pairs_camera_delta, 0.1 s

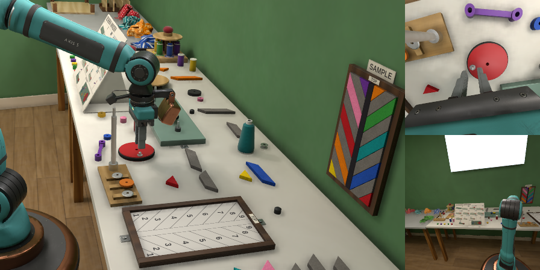R -182 21 1463, -8 91 41, -35 -41 84, 23. Base. Camera 690, 8 -91 -41

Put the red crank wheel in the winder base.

position x=+0 y=+11 z=+5 rotation rx=+0.0 ry=+0.4 rz=+0.3 | base forward=+0 left=+0 turn_left=+0.0
